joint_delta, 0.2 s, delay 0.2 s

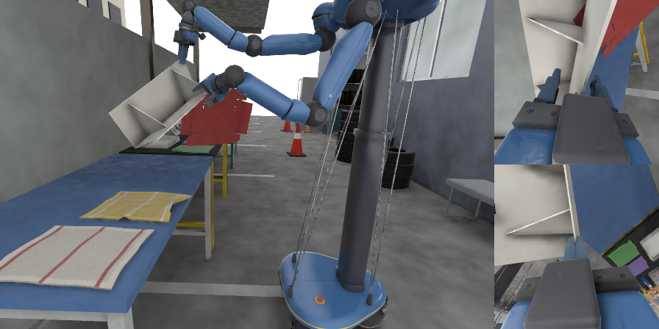R joints -12 76 46 -3 -111 -43, 760 -80 1368, 19 0 -98, 79 -59 16, 3. L joints 7 16 103 58 -73 -105, 644 101 1220, 60 -74 -30, -61 -18 -77, 59. Torso joints 841. Base. Camera 488 1200 1232, -3 -97 -26, -100 2 3

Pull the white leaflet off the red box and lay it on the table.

R500500503502497500498 L497501497498504500460 B500500500
